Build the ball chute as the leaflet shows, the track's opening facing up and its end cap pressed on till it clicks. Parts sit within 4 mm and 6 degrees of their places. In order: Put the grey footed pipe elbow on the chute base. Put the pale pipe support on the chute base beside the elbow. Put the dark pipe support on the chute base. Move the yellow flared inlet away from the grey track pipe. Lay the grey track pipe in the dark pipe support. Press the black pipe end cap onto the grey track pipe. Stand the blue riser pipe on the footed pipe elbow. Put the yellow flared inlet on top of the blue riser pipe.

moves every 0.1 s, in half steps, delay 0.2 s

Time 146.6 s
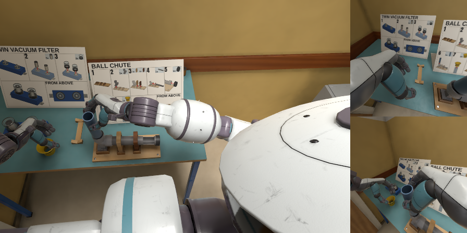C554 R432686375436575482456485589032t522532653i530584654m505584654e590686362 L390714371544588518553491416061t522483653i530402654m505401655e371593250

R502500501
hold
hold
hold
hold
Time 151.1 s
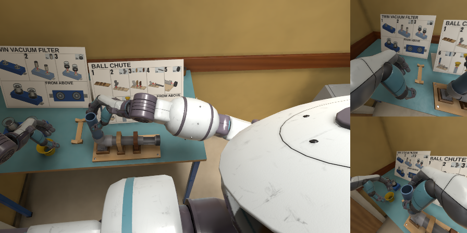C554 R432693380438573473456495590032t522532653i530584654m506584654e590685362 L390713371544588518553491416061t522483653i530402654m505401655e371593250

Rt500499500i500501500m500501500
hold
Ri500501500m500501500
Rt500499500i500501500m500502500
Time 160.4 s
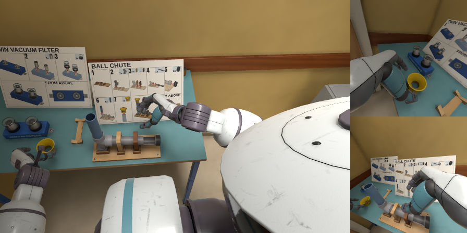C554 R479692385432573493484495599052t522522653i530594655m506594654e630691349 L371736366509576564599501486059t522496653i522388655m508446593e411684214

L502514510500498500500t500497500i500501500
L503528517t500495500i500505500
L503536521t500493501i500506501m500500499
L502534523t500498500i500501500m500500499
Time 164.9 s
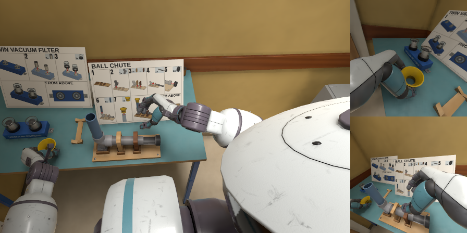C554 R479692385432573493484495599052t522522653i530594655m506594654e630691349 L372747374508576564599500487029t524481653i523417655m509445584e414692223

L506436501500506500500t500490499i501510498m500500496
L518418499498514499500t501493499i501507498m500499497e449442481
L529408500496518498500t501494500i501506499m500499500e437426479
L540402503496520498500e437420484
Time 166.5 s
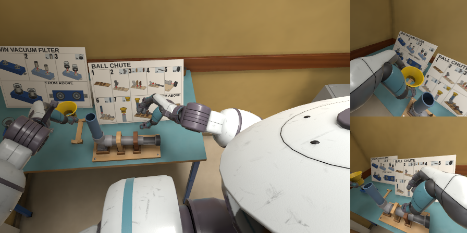C554 R479692385432573492484495599052t522522653i530594655m506594654e630691349 L416680378540580546580494440030t523481653i523417655m509444579e381645227

L555494506496516498500
L533514504496512498500
L516514503498508499500
Lt502489499i501509498
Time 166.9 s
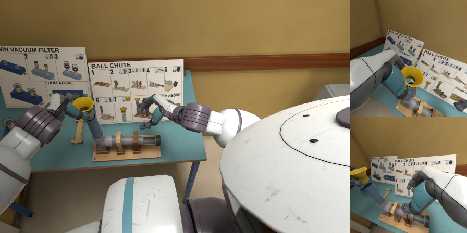C554 R479692385432573493484495599052t522522653i530594655m506594654e630691349 L428677379545581539573492432030t523481653i523417655m509444579e377638234

Lt502493500i501506499
L500500500501500498500t501494500i500505499m500500501
Lm500501502
Lm500501503
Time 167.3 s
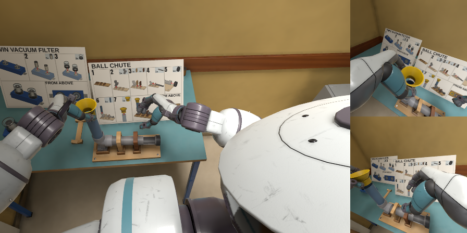C554 R479692385432573493484495599052t522522653i530594655m506594654e630691350 L429679379546580538572491431030t524481654i523417655m509444579e377637234

hold
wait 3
L499500502
hold
L499500502
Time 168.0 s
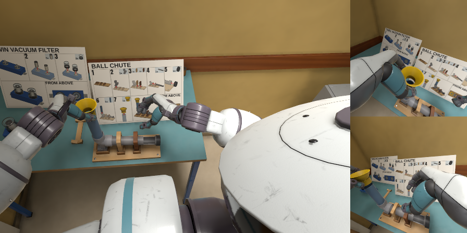C554 R479692385432573493484495599052t522522653i530594655m506594654e630691349 L429679379546580538572491431030t523481654i523416655m509445582e377637234

hold
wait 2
L502504501
L504506502502500501500
L503506499
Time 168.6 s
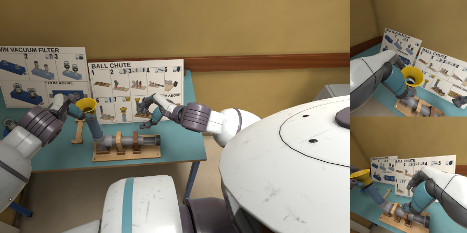C554 R479692385432573493484495599052t522522653i530594655m506594654e630691349 L429679379546580538572491431030t523481654i523416655m509445582e376637234

L503506499502500501500
L502506501
L500506500
L500506500
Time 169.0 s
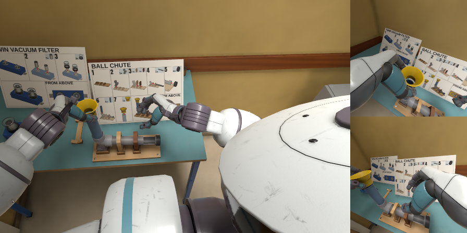C554 R479692385432573493484495599052t522522653i530594655m506594654e630691349 L430680379546580539572492431030t523481654i523416655m509445582e377638234

L500506500
L501506498
L500506496502500501500
L500506496
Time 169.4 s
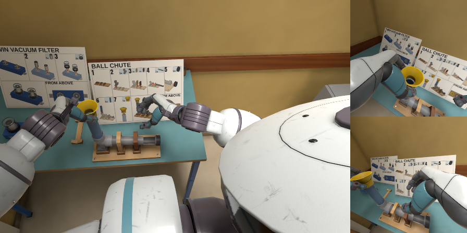C554 R479692385432573493484495599052t522522653i530594655m506594654e630691349 L430682379546580539572492431030t523481654i523416655m509445582e377638234

L500506496504500500500
L502508496509500500500
L502512496511500501500
L501512498513500501500e518530475
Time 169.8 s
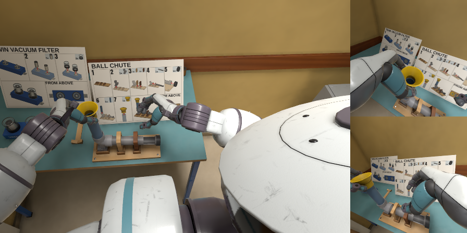C554 R479692385432573493484495599052t522522653i530594655m506594654e630691349 L430683379546579542572495431030t523481654i523416655m509445582e379643231

L501510498513500501500
L501510498508500502500
L501514498
L499510502
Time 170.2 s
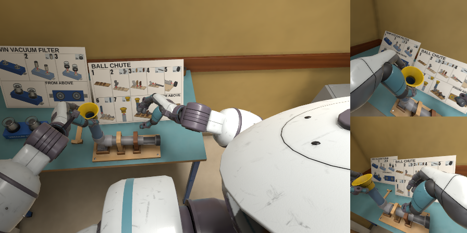C554 R479692385432573493484495599052t522522653i530594655m506594654e630691349 L430685378545576548572501430030t523481654i523416655m509445582e382649226

L499508502
L500506500
L498506499
L498506499
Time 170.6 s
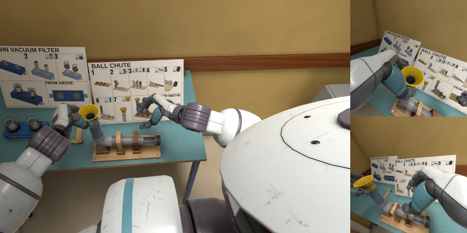C554 R479692385432573493484495599052t522522653i530594655m506594654e630691349 L430687379545576548572502430030t524481654i523416655m509445582e383650226

L500506500t500493499i501507498
L500504500500500500500t500491499i501508498
L500492500t500490499i501510498m500499498
hold
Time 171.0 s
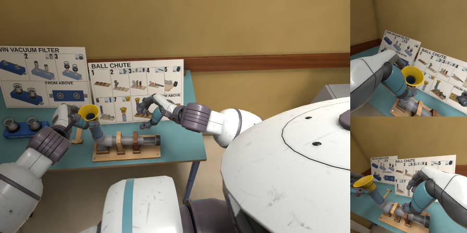C554 R479692385432573493484495599052t522522653i530594655m506594654e630691349 L430687378545575548572502430029t524481654i523417655m509445582e383650226

Lm500499498
hold
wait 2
L500492500t500495500i501505499
Lt500499500i500501500
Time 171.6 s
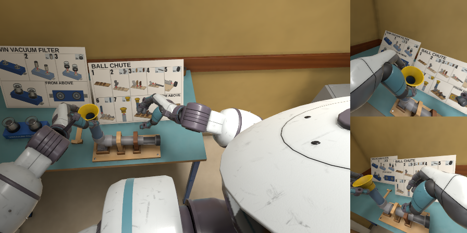C554 R479692385432573493484495599052t522522653i530594655m506594654e630691349 L430686378545575548572502430030t524481654i523417655m509444580e383650226

L500496500t500501500i500499500
hold
Lt500501500i500499500
Lt500501500i500499500
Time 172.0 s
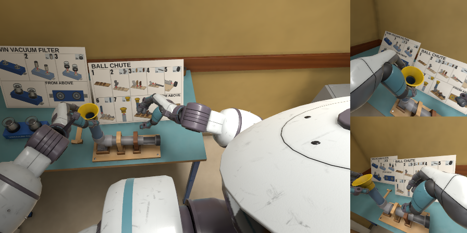C554 R479692385432573493484495599052t522522653i530594655m506594654e630691349 L430685378545575548572502430032t524482654i523415655m509444580e383649226

Lt500505500i499496500
Lt499506499i499489499m500501506
Lt499508499i499485499m500502509
Lt498509500i499485500m500502509
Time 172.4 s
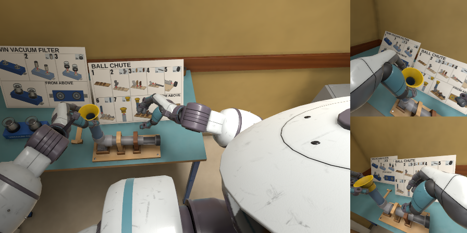C554 R479692385432573493484495599052t522522653i530594655m506594654e630691349 L430685378545575548572502430038t523486654i522411655m509444580e383649226

Lt499506500i500490500m500500507
Lt499503500m500500505
Lt499499500
Lt499498500m500500502
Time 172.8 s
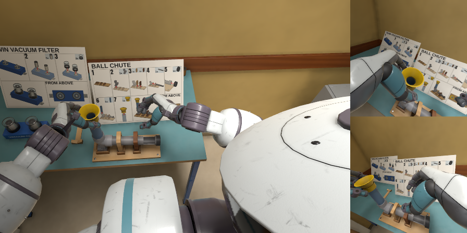C554 R479692385432573493484495599052t522522653i530594655m506594654e630691349 L430685378545575548572502430053t522494653i521396655m509446591e383649226

Lt500497500
Lt500497500
Lt500497500
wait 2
L490484489t500503500i500496500
L480464476t500506500i500493500
L473450463t500510500i500490500
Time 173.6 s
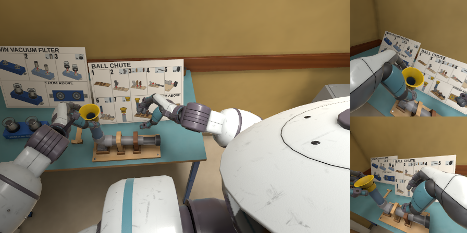C554 R479692385432573493484495599052t522522654i530594655m506594654e630691349 L430685378545575548572502430049t521490653i521395655m509446593e383649225

L468440459500502500500t500510500i500490500e514484447
L463430470501508498500e505470460
L462422482499512497500
L470426479498506499500
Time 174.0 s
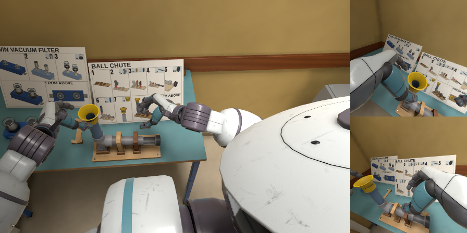C554 R479692385432573492484495599052t522522653i530594655m506594654e630691349 L423673371546575548571502430065t521500653i521384655m509446593e386645215

L482440467500498500500
L491456463502492501500
L494466466501492503500
L496482480499494502500
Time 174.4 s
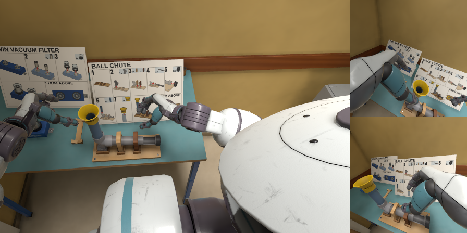C554 R479692386432573492484495599052t522522653i530594655m506594654e630691349 L418659365547575547569501428068t521502653i521382655m509446593e388646209

hold
hold
hold
hold
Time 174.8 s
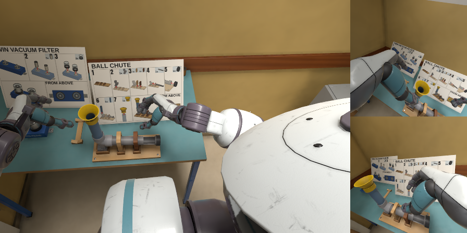C554 R479692385432573493484495599052t522522653i530594655m506594654e630691349 L417655362545575548572502431068t521502653i521382655m509446593e390647207

hold
hold
hold
L499502502
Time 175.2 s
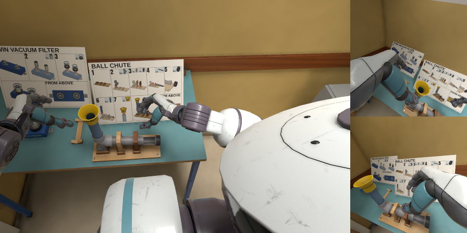C554 R479692385432573493484495599052t522522653i530594655m506594654e630691349 L417655362545575548572502430068t521502653i521382655m509446593e390647207

L499504502e498494499
Le498494499
hold
hold
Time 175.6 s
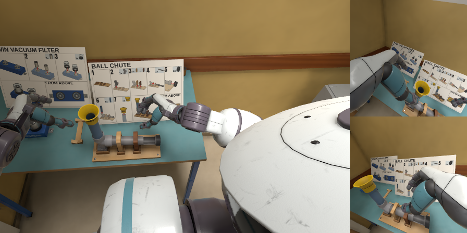C554 R479692385432573493484495599052t522522653i530594655m506594654e630691349 L417656362545575548572502430068t521502653i521382655m509446593e389646207

R518476504502500501500t500499500i500502500m500501500
R537462506t500495500i500505500m500505500
R554460507t500492500i500509500m500508500
R561466506t500489500i500511500m500511500e558468503
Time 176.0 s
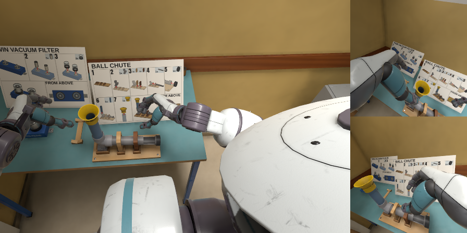C554 R481688386432573493484494599053t522521653i530595655m506595654e633689350 L417656362545575548572502430068t521502653i521382655m509446593e389646207

R563466507t500488500i500511500m500511500e560464504
R557466506t500488500i500511500m500511500e555466499
R547472504t500489500i500510500m500510500e546472497
R535476505e536474499
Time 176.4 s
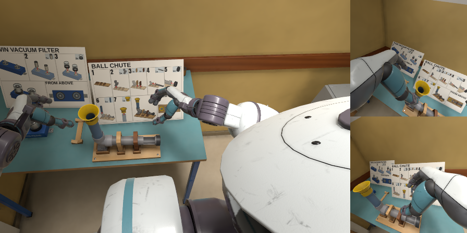C554 R494681387432573494484494599078t522509654i530607655m506607655e646682350 L417656362545575548572502430068t521502653i521382655m509446593e389646207

R519490502
R506496501
hold
hold
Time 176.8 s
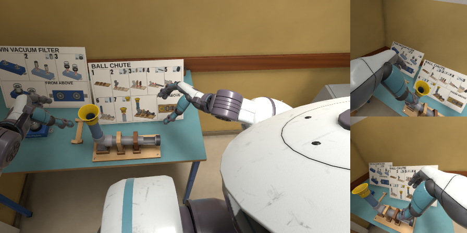C554 R500677388432573493484494599095t521500654i530615655m506615655e651679349 L417656362545575548572502430068t521502653i521382655m509446593e389646207

hold
hold
hold
hold
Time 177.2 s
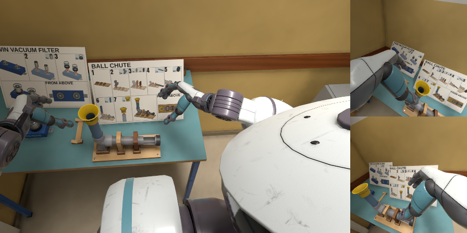C554 R500677388432573493484494599095t521500654i530615655m506615655e650679349 L417656362545575548572502430068t521502653i521382655m509446593e389646207

hold
hold
hold
hold
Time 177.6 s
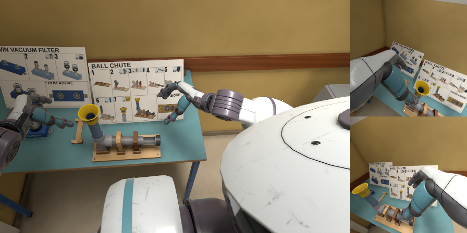C554 R500677388432573493484494599095t521500654i530615655m506615655e650679349 L417656362545575548572502430068t521502653i521382655m509446593e389646207

done
